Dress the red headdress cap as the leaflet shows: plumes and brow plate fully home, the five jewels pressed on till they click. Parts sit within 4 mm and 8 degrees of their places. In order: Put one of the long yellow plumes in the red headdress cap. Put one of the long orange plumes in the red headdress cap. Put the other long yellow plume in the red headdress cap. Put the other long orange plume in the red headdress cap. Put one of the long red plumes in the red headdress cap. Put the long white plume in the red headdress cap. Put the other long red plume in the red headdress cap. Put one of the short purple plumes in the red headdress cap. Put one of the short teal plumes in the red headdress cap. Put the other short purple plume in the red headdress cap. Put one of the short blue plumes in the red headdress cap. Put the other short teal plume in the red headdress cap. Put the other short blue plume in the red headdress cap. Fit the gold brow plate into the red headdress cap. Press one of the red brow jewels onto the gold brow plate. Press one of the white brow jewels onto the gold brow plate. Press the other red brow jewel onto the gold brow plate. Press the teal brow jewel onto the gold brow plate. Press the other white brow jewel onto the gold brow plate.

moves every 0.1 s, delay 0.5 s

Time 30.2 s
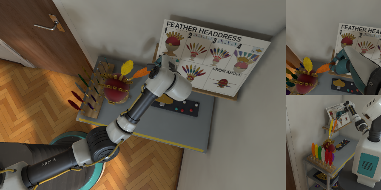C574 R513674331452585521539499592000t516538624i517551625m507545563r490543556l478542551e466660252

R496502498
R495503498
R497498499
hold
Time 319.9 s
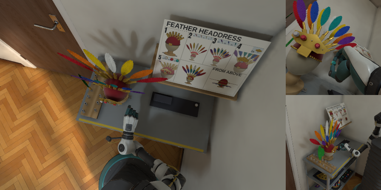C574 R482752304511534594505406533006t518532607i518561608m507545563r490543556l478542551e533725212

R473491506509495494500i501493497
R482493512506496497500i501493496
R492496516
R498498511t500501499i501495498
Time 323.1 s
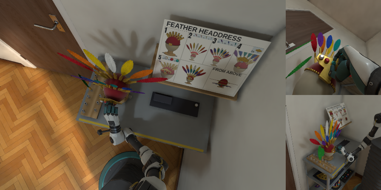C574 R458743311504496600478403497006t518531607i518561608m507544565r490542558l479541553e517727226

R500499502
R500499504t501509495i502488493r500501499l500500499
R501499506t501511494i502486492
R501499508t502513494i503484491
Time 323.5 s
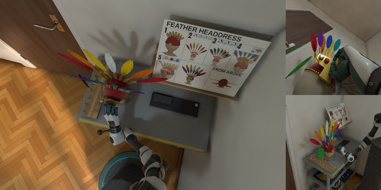C574 R458743312504496600478403497006t517532607i519561608m507545563r490543557l478542552e517727226

R502499509t502515493i504482490
R502499511t502517491i504480488
R502499513t502518490
R499500502500500500500
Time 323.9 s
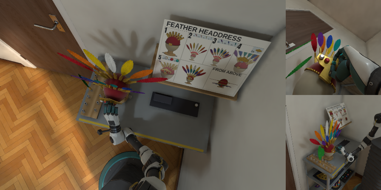C574 R458744312504496600478403497006t517532606i518561608m507545563r490543556l478542551e517727227

hold
hold
R500499502
hold
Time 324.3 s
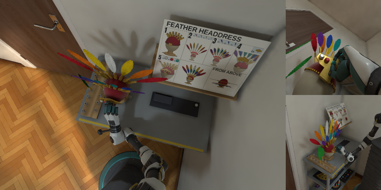C574 R459744312504497600478402498006t518532606i518561608m507545563r490543556l478542551e517727227

hold
R499499500500500500500
hold
hold
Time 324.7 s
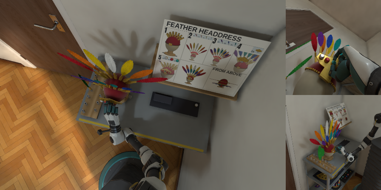C574 R459744312504497600478402498006t518532606i519562608m507545563r490543556l478542551e517727227

hold
hold
R499499499
hold
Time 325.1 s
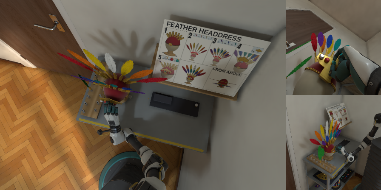C574 R459744312504497600478402498006t517532606i519561608m507545563r490543556l478542551e517727226

R499499500
hold
R499499499
hold
hold
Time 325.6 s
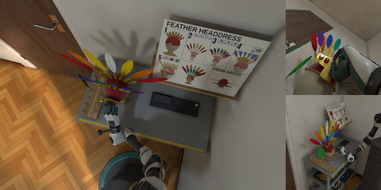C574 R459744312504497600478402498006t517532606i519561608m507545563r490543556l478542551e517727226

hold
Rt502514493i502484491
Rt501505498i501494498
Rt500499500i500501500
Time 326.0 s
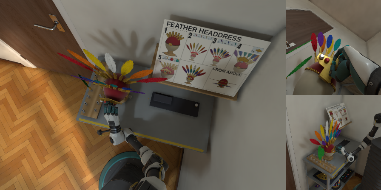C574 R458744311504497600478402498006t517532606i519561608m507545563r490543556l478542551e517727226

Rt500496500i499503500
Rt499494500i499505499
Rt500493501i499507499m500499505r500498503l501498503
Rt500497500i499505499m500500506r500499503l500499503
Rt500498501i499502500m500500506r500498506l501498506
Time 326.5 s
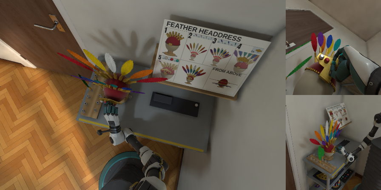C574 R458744311504497600478402498006t517532606i519561609m507545563r490543556l478542551e517727226

Rt500499500m499500506r500499503l500500504
R499498500m499499505l500500502
R498497500501500500500t500504500i500495500m500500504r500499505l501499503
Rl501499503
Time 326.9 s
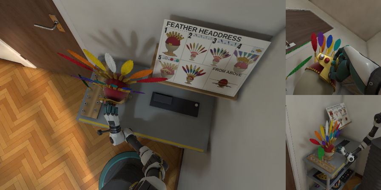C574 R458744311504497600478402498015t517526606i518568608m507544566r490542558l478541552e517727226

Ri500495500
Ri501495500
Rt501502500i501495500
Rt501502500i501495500
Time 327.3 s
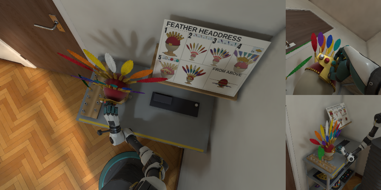C574 R458744311504497600478402498015t517526606i517569608m506543573r490541562l478540557e517727226

Rt500501499i500497499
Rt500508496i501492495m500500497r500500497l500500498
Rt501514493i502487491
Rt501516492i503486491m500500497r500500497l501500497
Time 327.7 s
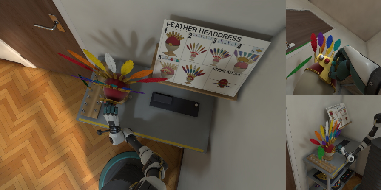C574 R458743311504496600478402497008t517530607i518562608m507544574r490540566l479539560e517727226

Rt502518491i504483490m500500497r500500497
Rm500500497l501501497
Rm500500497r500500497
Rm500500497r500500497l500500498
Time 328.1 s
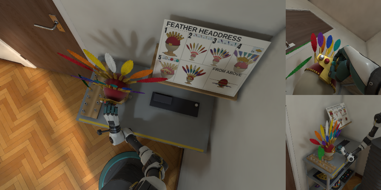C574 R458743312504496600478402497007t517530606i518560608m507544573r490540565l479539559e517727226

Rm500500497l500500498
Rm500500497r499501497l500500498
R500499499
R500499499500500499500m500501497l500501498
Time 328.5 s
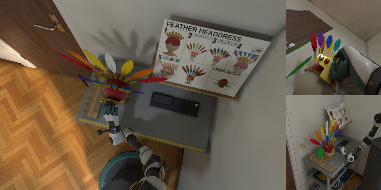C574 R458743312504496600478402497006t517531607i518560608m507544568r491540561l479540555e517727226

R501499500
R501499502r500501499l500501499
R501499503
R501499504
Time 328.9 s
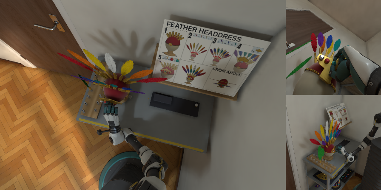C574 R458743311504496600478402497006t517531607i518560608m507544565r490541558l479540553e517727226

R501499506r500502499l500501500
R501499508
R502500509
R502500511500500500500
